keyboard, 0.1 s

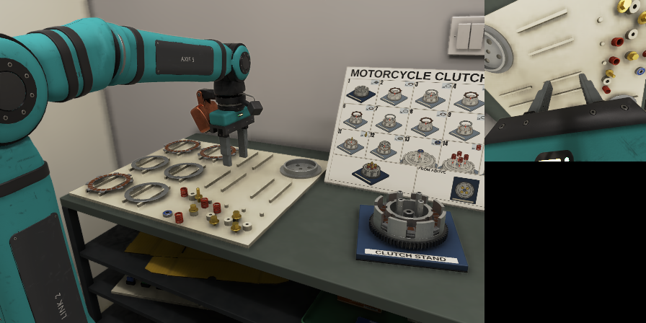R -39 361 940, 1 100 -1, -60 0 -80, 53. Camera 1312, -2 37 93, 100 6 0

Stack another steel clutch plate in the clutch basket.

> a19 f2 w14 q1
